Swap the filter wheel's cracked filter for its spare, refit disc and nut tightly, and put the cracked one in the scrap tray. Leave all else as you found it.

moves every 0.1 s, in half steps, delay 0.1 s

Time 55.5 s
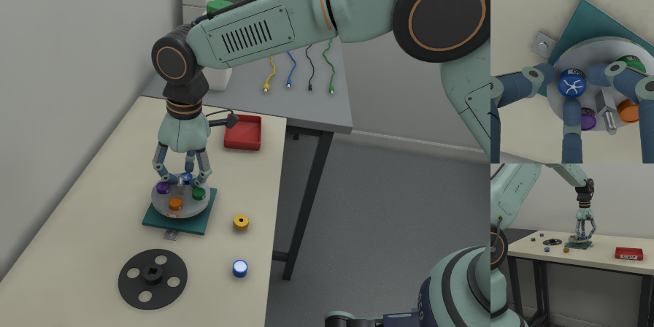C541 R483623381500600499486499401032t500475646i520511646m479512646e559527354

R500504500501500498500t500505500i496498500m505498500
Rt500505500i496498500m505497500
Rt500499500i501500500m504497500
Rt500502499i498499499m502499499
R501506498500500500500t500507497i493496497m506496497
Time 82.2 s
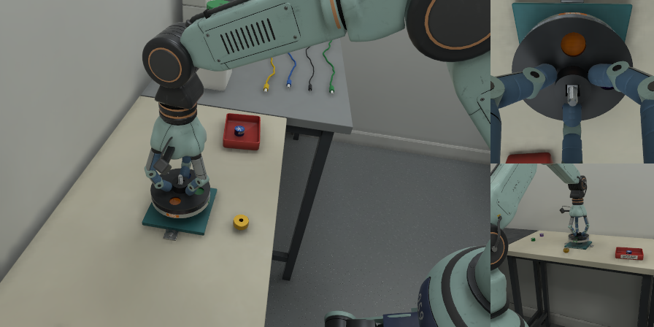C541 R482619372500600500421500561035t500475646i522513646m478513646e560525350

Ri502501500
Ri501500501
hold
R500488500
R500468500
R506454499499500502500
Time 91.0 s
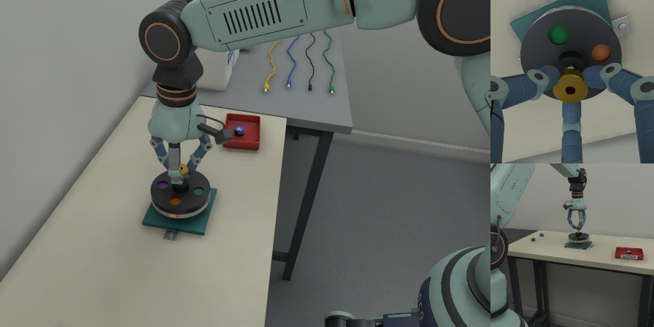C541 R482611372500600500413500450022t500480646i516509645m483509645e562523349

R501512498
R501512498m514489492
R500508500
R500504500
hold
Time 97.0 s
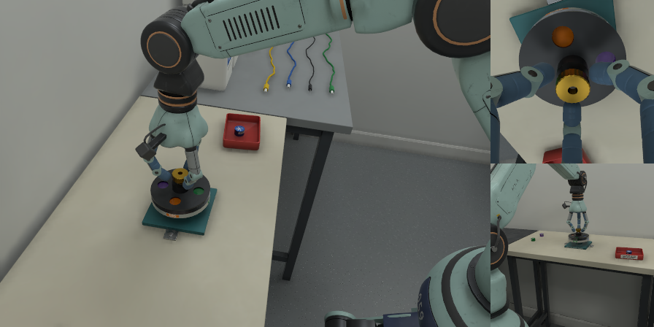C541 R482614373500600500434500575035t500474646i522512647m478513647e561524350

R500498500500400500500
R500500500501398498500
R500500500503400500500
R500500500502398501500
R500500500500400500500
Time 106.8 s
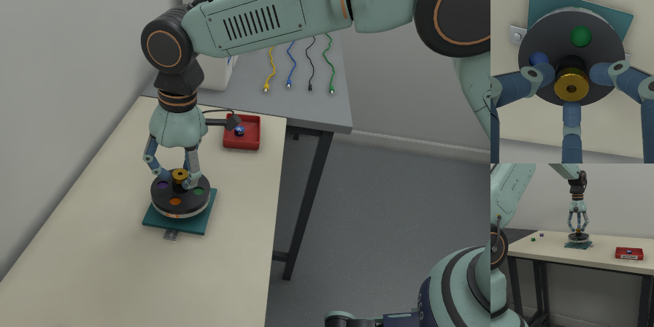C541 R482613372500600500468500405035t500474646i522513646m478512646e561524350

R500500500500398500500
R500500500500400500500
R500500500502400501500
R500500500502400501500
R500500500501406498500
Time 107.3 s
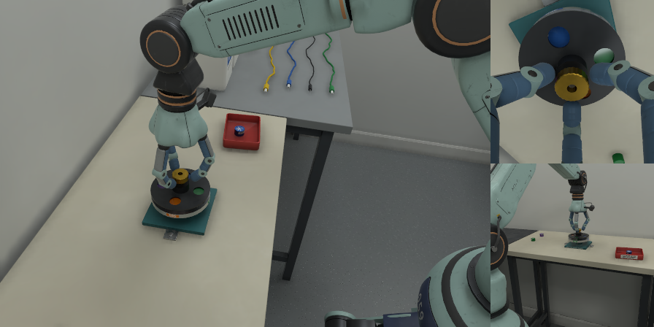C541 R482614372500600500559500419035t500474646i522513646m478512646e561524350

R500500500501440498500
R500500500500478500500
hold
hold
hold
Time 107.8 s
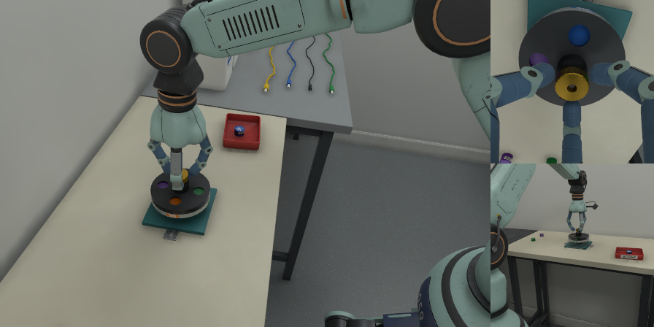C541 R482613372500600500588500453035t500474646i522513646m478512646e561524350

hold
hold
R500502500
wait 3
Rt500504500i496497500m504498500
R499500502500502500500
Rt500504500i496497500
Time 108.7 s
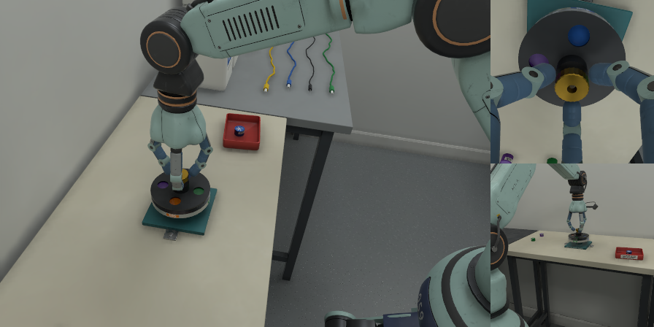C541 R482614372500600500588500453031t500476646i521512647m479512646e561524350

R500500500500504500500t500504500i496498500m504498500
R500500500500506500500t500504500i500499500m499500500
R500500500500510500500t500503499i494497497m505497498
R500500500500522500500t500508496i486492493m513493494
R500500500500538500500t500514493i479489488m520488489
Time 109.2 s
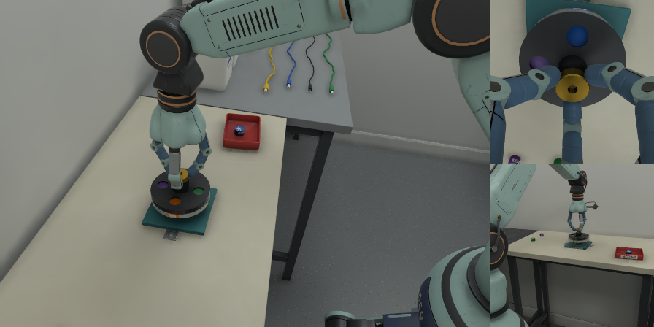C541 R482614373500600500585500447025t500480646i518510646m482511646e561524350

R500500500500558500500
R500500500499576502500
R500500500499590502500i481490489
R500498500500598500500
R500498500498600499500
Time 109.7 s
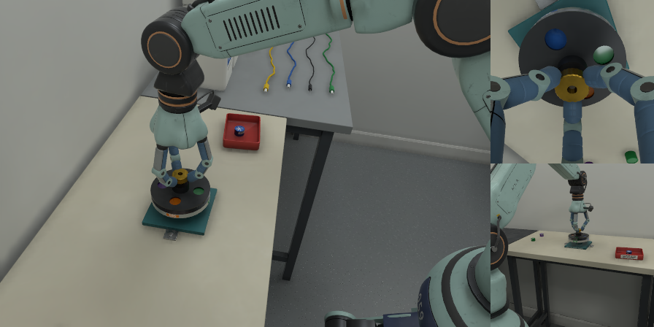C541 R482614372500600500533500406023t500481646i517509646m483510646e561524350

R500500500500600500500
R500500500500600500500
R500498500499600502500
R500500500499602502500
R500500500500602500500
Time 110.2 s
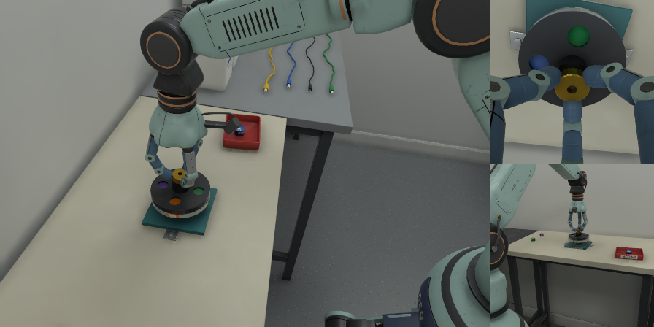C541 R482614373500600500442500418023t500481646i517509646m483510646e561524350

R500498500498600499500
R500500500497602500500
R500500500499602502500
R500498500500602500500
R500498500500602500500
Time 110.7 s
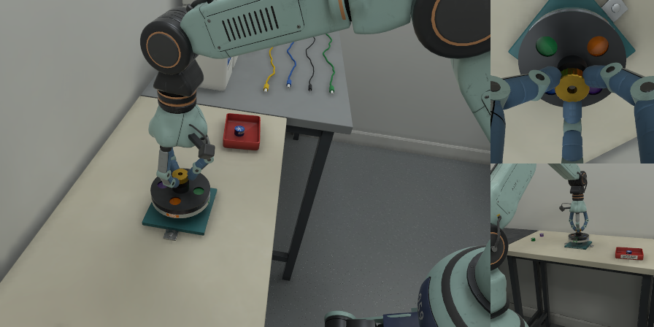C541 R482614373500600500400500500023t500481646i517509646m483510646e561524350

R500500500499600502500
R500500500499602502500
R500498500500600500500
R498500499500600500500
R498500499499602502500t500514493i481491490m517488489
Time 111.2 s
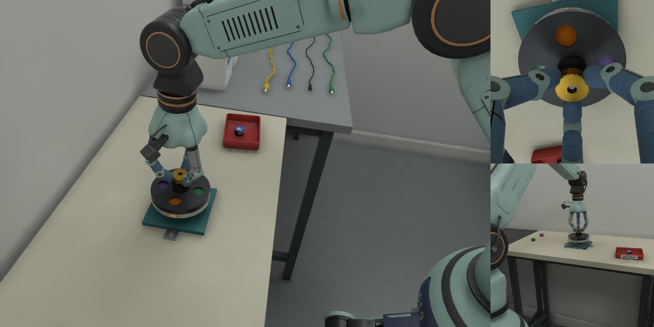C541 R482614373501600500442500581023t500481646i517509646m483510646e561524350

R500498500499600502500
R500500500500602500500
R500500500500604500500
R500498500499600502500
R500498500499602502500
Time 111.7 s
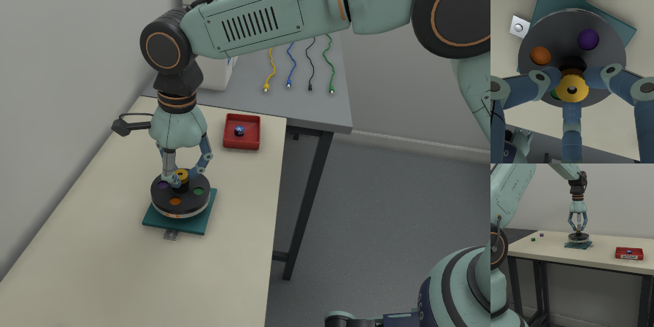C541 R482614373500600500533500595023t500481646i516510646m483510646e561524350

R498498499500600500500
R498498499500602500500
R500500500500602500500
R500500500500600500500
R500498500500592500500
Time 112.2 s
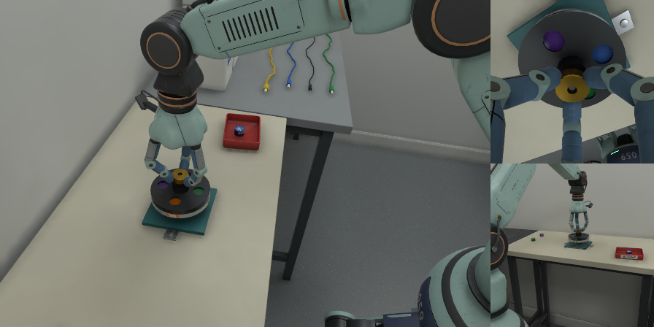C541 R482614373500600500596500529023t500481645i516510646m483510646e561524350

R500498500500560500500
R500498500500522500500
hold
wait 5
Rt500507497i491494496m509494496
R500496500500496500500t500501500i499500500m501500500
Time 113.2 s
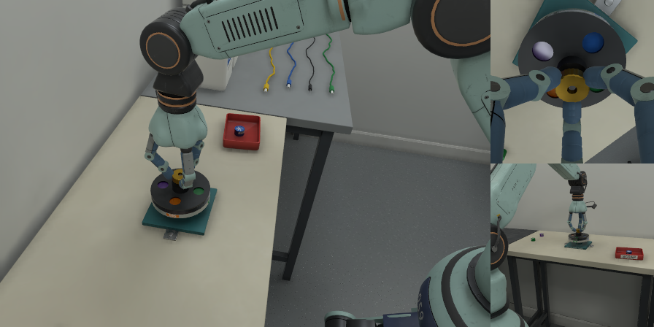C541 R482614373500600500600500493023t500481645i516510646m483510646e561524350

R500498500500494500500t500498500i502501500m498501500
R500498500500490500500t500496500i503502500m497502500
R500500500500478500500i502501499
R500500500500462500500t500498500
R500500500500442500500t500499500i502501500
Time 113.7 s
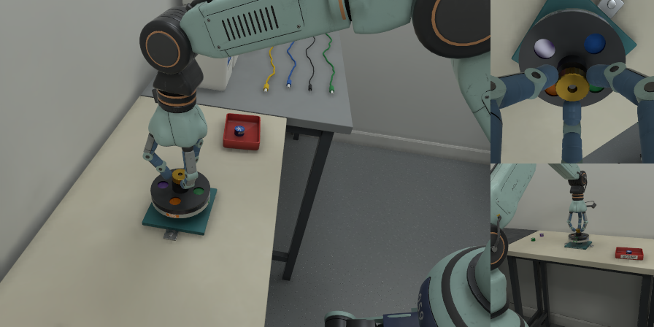C541 R482614373500600500600500503030t500477646i519512646m479512646e561524350

R500500500500424500500t500499500m499501500
R500500500500412500500t500498500i502501500
R500500500500404500500i502500500
R500500500500398500500
R500500500500398500500m499500500
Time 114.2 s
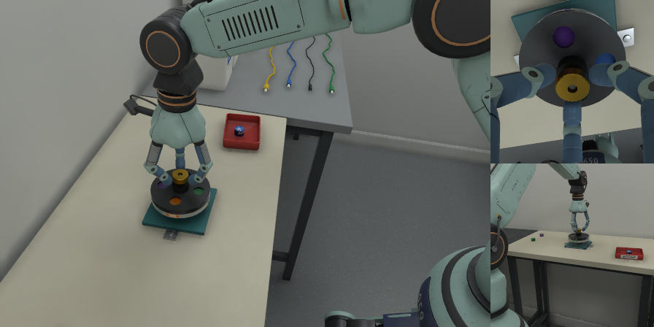C541 R482614372500600500573500569034t500475646i522513646m478513646e561524350

R500500500500400500500
R500500500502400501500
R500500500502398501500
R500500500501398498500
R500500500501398498500
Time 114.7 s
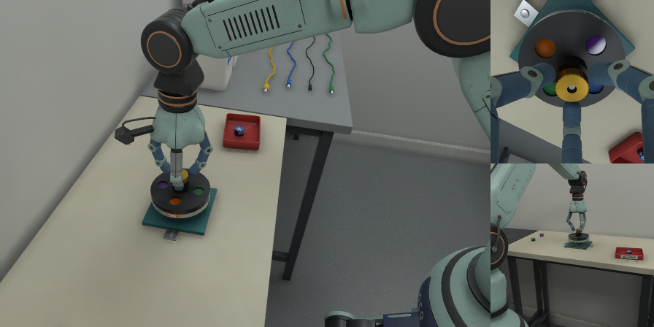C541 R482614372500600500486500599035t500474646i522513646m477513646e561524350

R500500500500400500500
R500500500500400500500
R500500500501400498500
R500500500501398498500
R500500500500400500500
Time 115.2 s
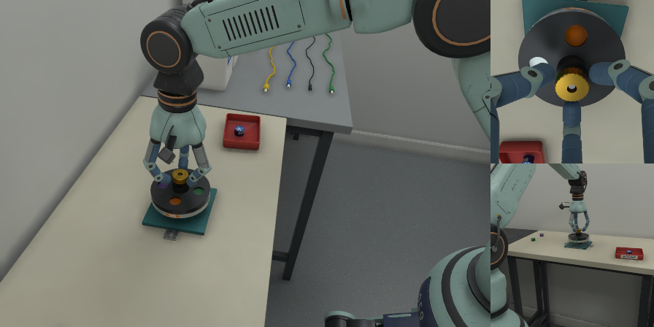C541 R482614373500600500411500545035t500474646i522513646m477513646e561524350

R500500500500398500500
R500500500500398500500
R500500500500398500500
R500500500503400500500
R500500500503400500500
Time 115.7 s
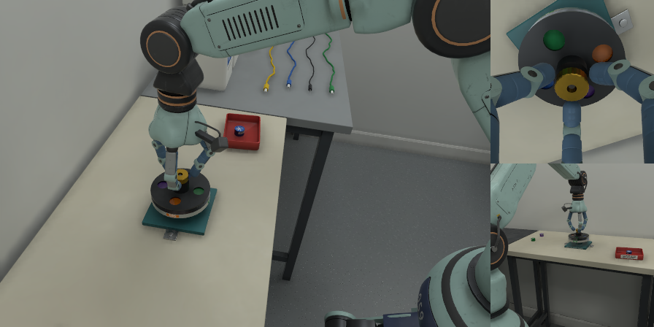C541 R482614372500600500412500453035t500474646i522513646m477513646e561524350

R500500500500400500500
R500500500500398500500
R500500500501398498500
R500500500501398498500
R500500500500400500500
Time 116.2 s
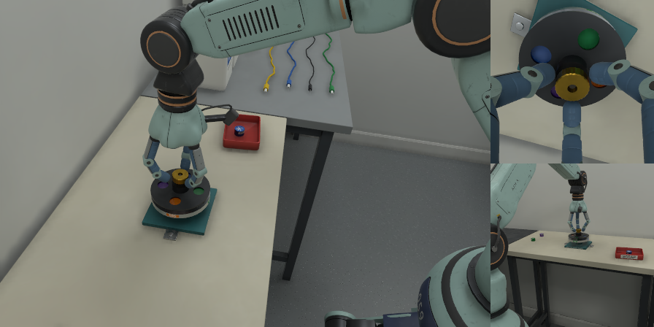C541 R482614373500600500487500401035t500474646i522513646m477513646e561524350

R500500500500400500500
R500500500502402501500
R500500500502402501500
R500500500500404500500
R500500500500442500500
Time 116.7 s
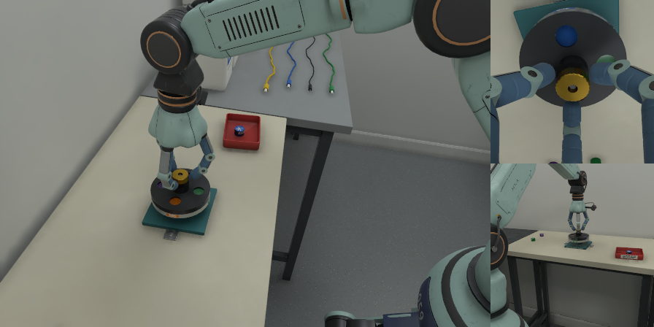C541 R482614372500600500573500432035t500474646i522513646m477513646e561524350

R500500500500480500500
hold
hold
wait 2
R500502500
hold
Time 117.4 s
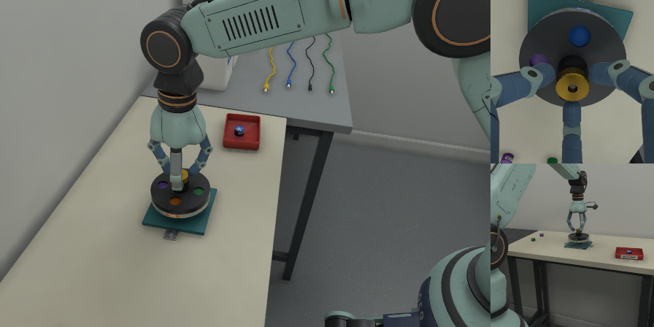C541 R482614372500600500588500453035t500474646i522513646m477513646e561524350

hold
hold
Rt500503500i497498500m504498500
R500500500500502500500
Rt500503500i497498500m504498500
R500500500500504500500t500503500i496498500m504498500
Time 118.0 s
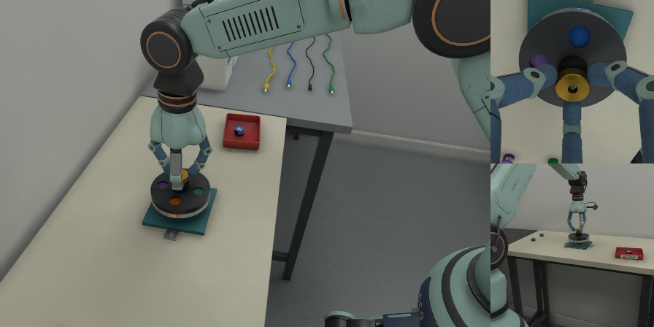C541 R482614372500600500588500452030t500477646i520511646m480511646e561524350

R500500500500506500500t500503500m504498500
R500500500500510500500t500503500i501501500
R500500500500522500500t500502499i496498498m504498498
R500500500500538500500t500508496i487494494m512493493
R500500500500558500500t500510495i484492492m514491492
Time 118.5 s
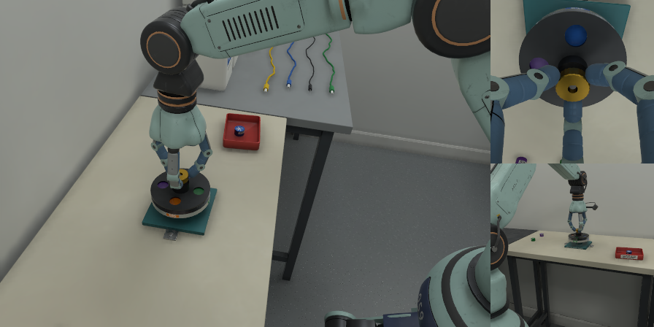C541 R482614372500600500580500441025t500479646i519510646m483511647e561524350

R500500500500574500500t500509496i485493493m513491493
R500500500500588500500
R500500500500598500500i486494494
R500500500500600500500t500510496i484493493m515490492
R500500500499600502500t500512495i482492491m517489490
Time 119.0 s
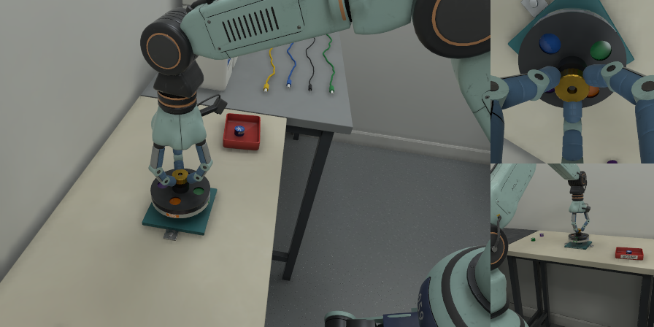C541 R482614372500600500515500401023t500480645i518509646m484510646e561524350

R500498500499600502500t500513494i480492490m519488489
R500498500498600499500
R500500500498600499500
R500500500499600502500
R500498500499602502500
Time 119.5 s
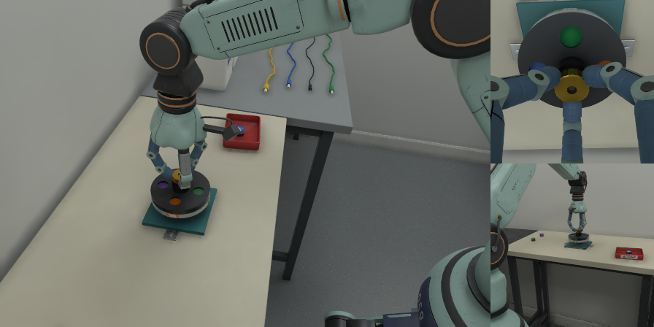C541 R482614372500600500428500430023t500480645i517509646m483509646e561524350

R500498500500600500500
R500500500500600500500
R500500500500602500500
R500498500499600502500
R500498500499600502500
